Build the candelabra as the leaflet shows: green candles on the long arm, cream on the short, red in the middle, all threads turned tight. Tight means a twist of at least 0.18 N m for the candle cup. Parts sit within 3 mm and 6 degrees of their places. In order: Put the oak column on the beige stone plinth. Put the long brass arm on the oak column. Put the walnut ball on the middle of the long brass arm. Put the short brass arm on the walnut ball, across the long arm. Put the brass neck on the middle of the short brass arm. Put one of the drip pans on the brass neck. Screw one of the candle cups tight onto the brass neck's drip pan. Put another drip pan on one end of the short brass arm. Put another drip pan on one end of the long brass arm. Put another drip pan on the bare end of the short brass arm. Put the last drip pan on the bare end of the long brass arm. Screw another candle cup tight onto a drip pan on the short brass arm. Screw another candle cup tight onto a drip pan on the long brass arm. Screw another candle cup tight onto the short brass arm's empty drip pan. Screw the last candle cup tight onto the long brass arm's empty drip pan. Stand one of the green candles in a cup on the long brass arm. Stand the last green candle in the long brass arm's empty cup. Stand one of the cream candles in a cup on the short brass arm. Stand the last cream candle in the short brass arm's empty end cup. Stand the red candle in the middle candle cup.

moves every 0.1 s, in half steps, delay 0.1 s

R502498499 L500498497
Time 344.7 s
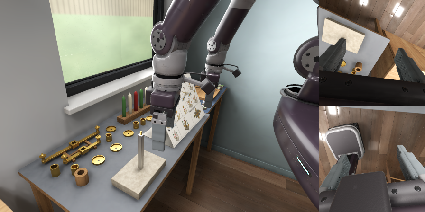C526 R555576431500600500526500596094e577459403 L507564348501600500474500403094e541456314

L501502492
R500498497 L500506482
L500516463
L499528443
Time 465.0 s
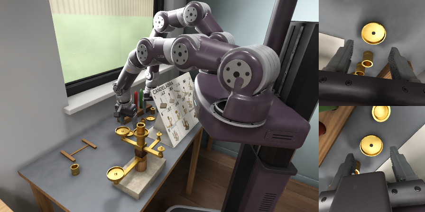C526 R492627498500600500597500525068e507502488 L467627458509598518409501542068e496522410

R501498497
hold
L502498499
hold
R501498497
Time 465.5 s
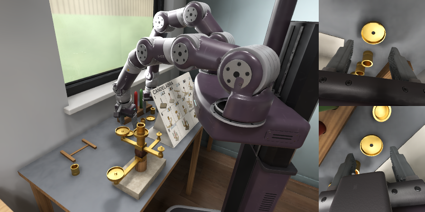C526 R492627498500600500597500526068e507502488 L467627458509598519409500542068e496522410

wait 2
R501496497
hold
L501500497
L501516497
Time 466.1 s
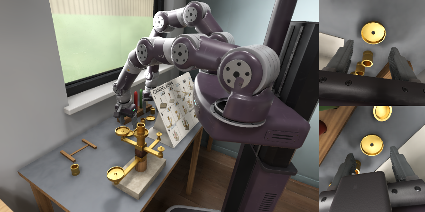C526 R492627498500600500597500526068e507502487 L467627458509598519409500542068e496522410

L502532499
L503544498
L501544497
L501536497
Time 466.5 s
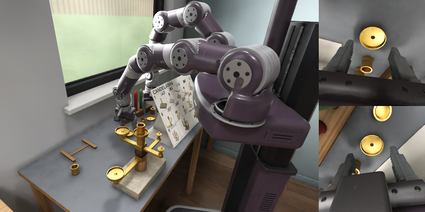C526 R492627498500600500597500526068e507502487 L467633458509598519409501542068e496529410

L502524499
L502512499
L502504499
hold
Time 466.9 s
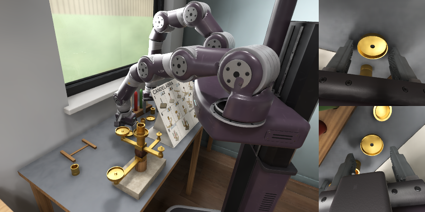C526 R492627498500600500597500526068e507502487 L467639458509598519409501542068e497536409

hold
L502498496500500500460
L502498496500500500460
L501498497500500500460
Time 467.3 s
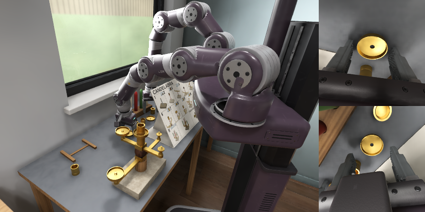C526 R492627498500600500597500526068e507502487 L467639458509598519409500542067e497537409

L502496499500500500490
L503492498502500499490
L505470497507502496490
L511444491511504491500
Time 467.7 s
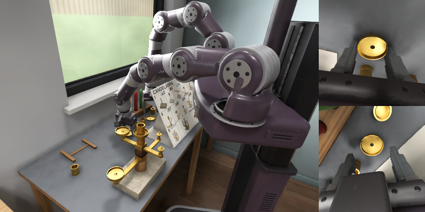C526 R492627498500600500597500526068e507502487 L467639458510598519409501542053e497536409

L528430474510512489500
L546430449508520493500
L559432434503524498500
L563436430500524500500
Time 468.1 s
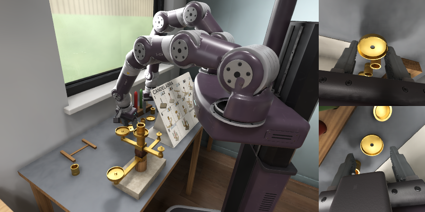C526 R492627498500600500597500526068e507502487 L472627453516595525413502549053e494518407

L562438428500526500500
L560438429500526500500
L560438429500526500500
L562438428498526501500
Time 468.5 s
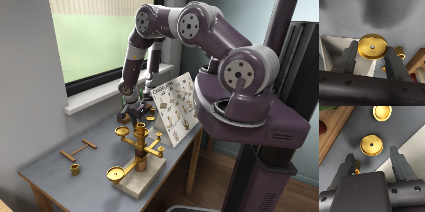C526 R492627498500600500597500526068e507502488 L484614438518595523423499563053e497497402

L562438428500526500500
L562438428500524500500
L562438428500524500500
L562440428500526500500
